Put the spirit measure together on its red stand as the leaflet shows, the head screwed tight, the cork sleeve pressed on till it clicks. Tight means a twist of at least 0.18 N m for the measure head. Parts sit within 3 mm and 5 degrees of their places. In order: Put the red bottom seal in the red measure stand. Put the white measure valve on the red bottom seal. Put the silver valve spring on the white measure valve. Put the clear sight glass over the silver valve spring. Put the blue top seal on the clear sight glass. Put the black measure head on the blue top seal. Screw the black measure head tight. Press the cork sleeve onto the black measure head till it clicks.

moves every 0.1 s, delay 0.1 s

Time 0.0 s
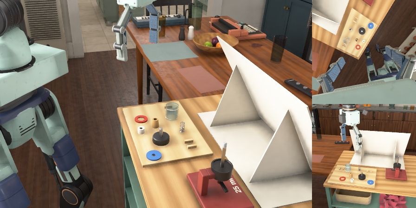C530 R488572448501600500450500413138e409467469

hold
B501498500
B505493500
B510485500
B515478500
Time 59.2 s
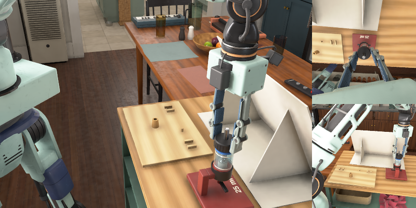C530 R535596389501600500527500404047e455497408

R501501500500555501500
R501501500500554501500
R501501500500554500500
R500501500500556500500
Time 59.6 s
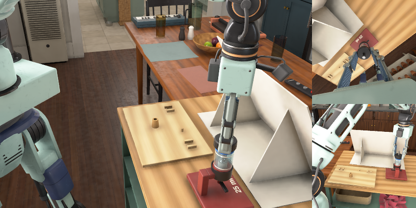C530 R536596389500600500446500416047e457497414

R500501500500555500500
R500501500499554500500
R500501500499554501500
R500501500500554501500
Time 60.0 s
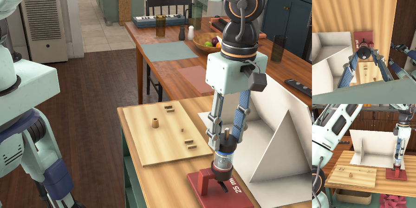C530 R536596389500600500401500483047e458497419

R500501500500555501500
R500501500499555501500
R500501500499555501500
R500501500500555501500
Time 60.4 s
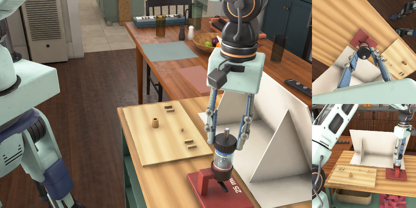C530 R536596389501600500422501562047e460498425

R500500500500554501500
R500500500500555501500
R500500500500551501500
R500500500500531501500
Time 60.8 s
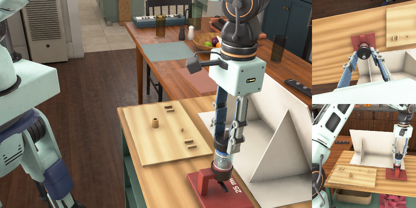C530 R536596389500600500480500598047e462499430

hold
R500500500501502500500
hold
hold
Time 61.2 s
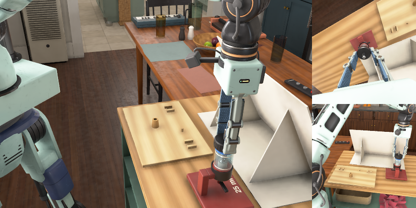C530 R536596389500600500490500600047e463500430

R500500500500500500515
R500500500501500500509
hold
hold
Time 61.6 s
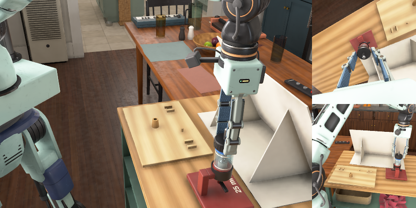C530 R536596389500600500491500600056e463500430

R500501500500496500500
R500500500500478500500
R500500499500459500500
R500500499500451500500
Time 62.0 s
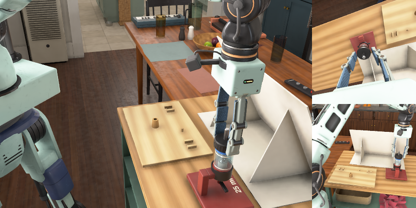C530 R536597389500600500450500587056e462499428

R500500500500449499500
R500499500500450499500
R499499500500449500500
R500500500500449500500
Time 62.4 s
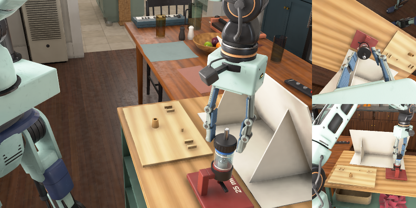C530 R536596389500600500404500528056e460498423

R501500500500449500500
R500500500500449500500
R500500500501449500500
R500500500501450500500
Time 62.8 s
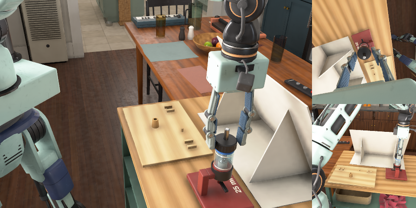C530 R536596389500600500408500461056e458497418

R500500500500449500500
R500500501500449500500
R500500500501449500500
R500500500501449500500
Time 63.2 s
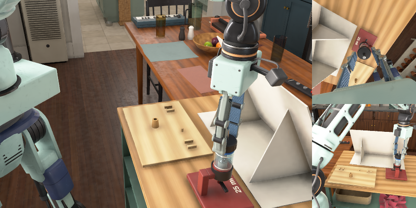C530 R536596389500600500471500404056e456497413

R500500500500450500500
R500500501500449499500
R500501500500449500500
R500500499500449500500
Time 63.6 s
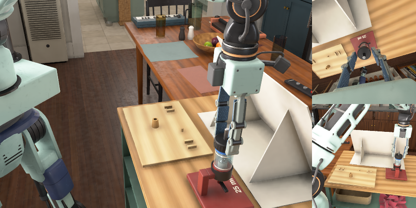C530 R536597389500600500539500408056e455497408

R500500500501450500500
R499500500501449500500
R500500500500449500500
R500500500500449500500
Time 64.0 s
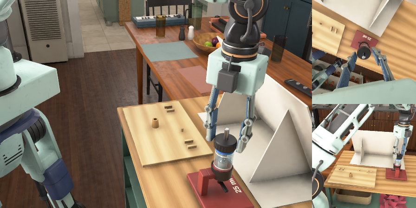C530 R536596389500600500592500461056e453499403

R500500501500449500500
R500500500500449499500
R500500500501449499500
R500500500500450500500
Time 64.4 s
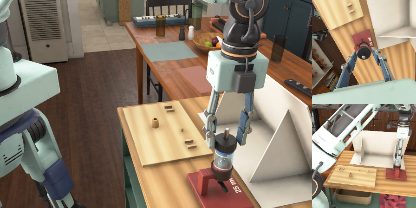C530 R536596389500600500589500546056e452500398

R500501499500452500500
R500500500500471500500
R500500500500491500500
hold
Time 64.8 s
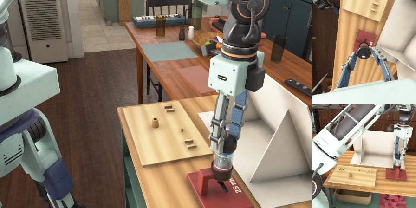C530 R536597389500600500567500574056e451501395

hold
R500500500500500500488
hold
hold
hold
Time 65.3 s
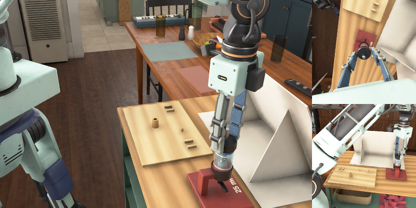C530 R536597389500600500567500574047e451501395

R500500500500504500500
R500500500500524500500
R500500500500544500496
R500500500500552500500
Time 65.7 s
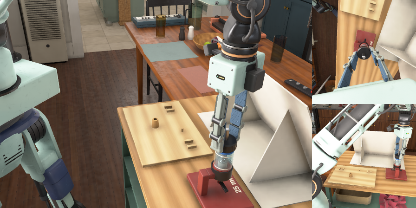C530 R536597389500600500588500547047e452500397

R500500500500555500500
R500500500500556500500
R500500500500555500500
R500500500500554501500
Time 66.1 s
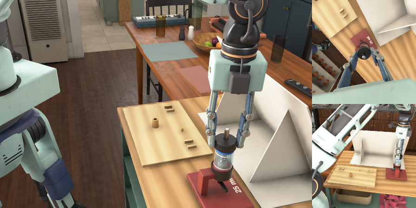C530 R536597389500600500594500465047e453498403

R501500500500554501500
R500500500499554501500
R500500500500556501500
R500500500500556500500
